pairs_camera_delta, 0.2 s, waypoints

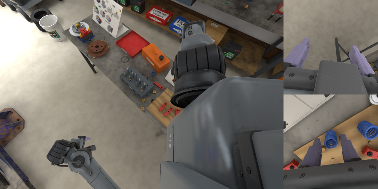R 312 17 1033, 0 38 93, 40 85 -34, 44. L -301 290 656, 0 38 93, 9 -92 37, 94. Base. Head -85 68. Camera 1018, 0 -38 -93

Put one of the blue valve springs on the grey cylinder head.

R: position x=+0 y=+0 z=+1 rotation rx=+0.1 ry=+0.0 rz=+0.0 | L: position x=+0 y=+0 z=+0
